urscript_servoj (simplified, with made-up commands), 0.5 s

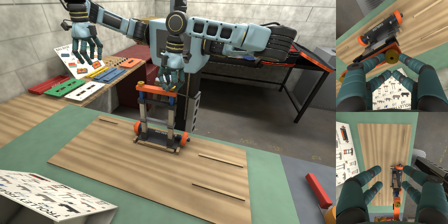R joints 119 43 -96 94 113 -103 -141, 463 -188 440, -1 0 -100, -97 -23 1, 40, tips 18 -28 131, 19 28 131, -19 28 131, -19 -28 131. L joints 108 51 -88 125 -76 93 146, 381 136 366, 11 -4 -99, 33 94 0, 22, tips 19 19 131, 19 -20 131, -19 -8 127, -19 8 127. Torso joints 810. Base. Camera 876 408 652, -71 -39 -58, -50 86 3
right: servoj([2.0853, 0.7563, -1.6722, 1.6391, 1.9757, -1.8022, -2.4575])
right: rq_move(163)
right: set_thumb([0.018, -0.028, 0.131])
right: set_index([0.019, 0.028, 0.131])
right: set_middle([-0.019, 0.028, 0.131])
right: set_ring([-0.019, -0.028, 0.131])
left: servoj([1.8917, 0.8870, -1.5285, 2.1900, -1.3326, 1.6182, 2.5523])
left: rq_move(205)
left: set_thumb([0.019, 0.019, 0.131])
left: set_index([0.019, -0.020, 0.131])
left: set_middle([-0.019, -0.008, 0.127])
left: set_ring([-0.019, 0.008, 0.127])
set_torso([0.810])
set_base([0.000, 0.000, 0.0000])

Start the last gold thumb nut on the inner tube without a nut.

right: set_thumb([0.018, -0.028, 0.132])
right: set_middle([-0.019, 0.029, 0.131])
left: servoj([1.7897, 0.8853, -1.4368, 2.1646, -1.2512, 1.6263, 1.3391])
left: rq_move(239)
left: set_thumb([0.019, 0.010, 0.129])
left: set_index([0.019, -0.007, 0.127])
left: set_middle([-0.019, -0.009, 0.127])
